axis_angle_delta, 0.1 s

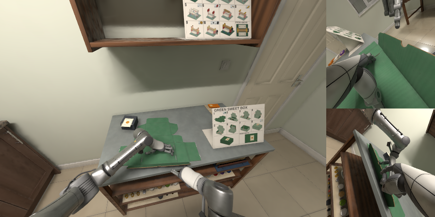R 392 -122 62, 35 -1 -93, 63 74 23, 0, tips 27 86 101, 31 120 130, 5 43 71, -11 41 63. L 568 13 -6, 1 0 -100, 0 100 0, 104, tips 6 40 114, 25 -143 111, 6 -144 112, -12 -143 108. Base. Camera 139 -4 717, 81 -2 -59, -3 -100 0

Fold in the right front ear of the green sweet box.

right position: 0.6 -4.8 0.0; rotation: -0.29 -0.67 0.68 9.1; thumb: 0.0 0.0 0.0; index: 0.0 -0.1 0.1; middle: 0.1 0.0 -0.1; ring: 0.0 0.0 0.0
left position: -0.2 0.2 -1.0; rotation: -0.46 0.81 -0.37 0.8; thumb: 0.0 0.0 0.0; index: 0.0 0.0 0.1; middle: 0.2 0.8 0.5; ring: 0.0 0.0 0.0
base: 0.0 0.0 0.0
